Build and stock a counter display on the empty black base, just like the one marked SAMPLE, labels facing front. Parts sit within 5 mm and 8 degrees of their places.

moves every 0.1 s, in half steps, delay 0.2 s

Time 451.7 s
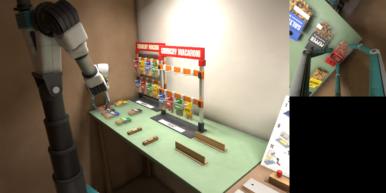C518 R414636611487599508429485569072t500473700i547527700m461523700e432567515

R497474500
R499452499
R500432494501500499500
R506428487504500496500
R515432471508500491500
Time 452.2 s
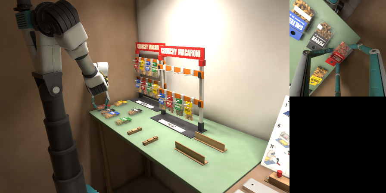C518 R414632611487599508429485569071t500474700i547527700m461522700e432567515

R526436453513498482500
R541432430518498473500
R554424409525498466500
R569418393530498460500
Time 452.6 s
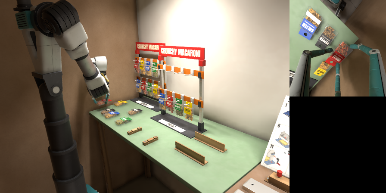C518 R417622607493599513428486568071t500474700i547527700m461522700e434569511

R580416384533498457500
R591418383533498457500
R598420384530498457500
R606424388529498459500
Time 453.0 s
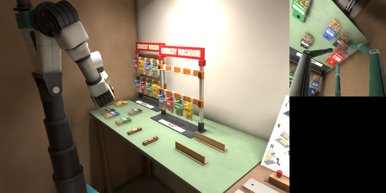C518 R430609592513595529425490565071t500474700i547527700m461522700e443575493

R610428392529498459500
R613430394529500459500
R616432397527500457500
R620436401529500456500
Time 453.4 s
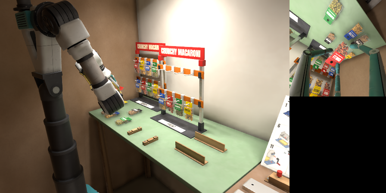C518 R448597575532583545422496563071t500474700i547527700m461522700e457575472

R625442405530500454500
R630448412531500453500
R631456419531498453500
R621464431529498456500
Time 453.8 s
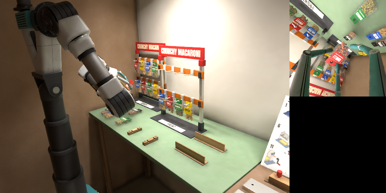C518 R469586561550565557423504563071t500474700i547527700m461522700e470568447

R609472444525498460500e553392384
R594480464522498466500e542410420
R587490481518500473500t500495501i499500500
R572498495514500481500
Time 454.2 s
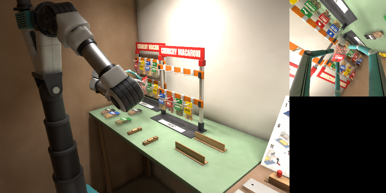C518 R490579550562543565424512564058t500479698i541524700m468518699e480552424

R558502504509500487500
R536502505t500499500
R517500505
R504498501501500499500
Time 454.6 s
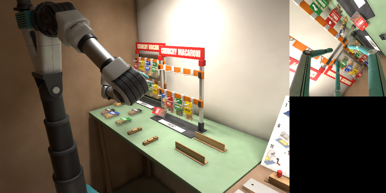C518 R502578550566531568426515565061t500473700i542525700m469517699e485544418

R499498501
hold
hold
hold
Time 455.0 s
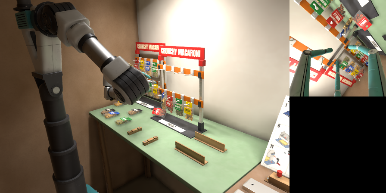C518 R504578550566530568426515565061t500473699i543525700m469517699e485543418

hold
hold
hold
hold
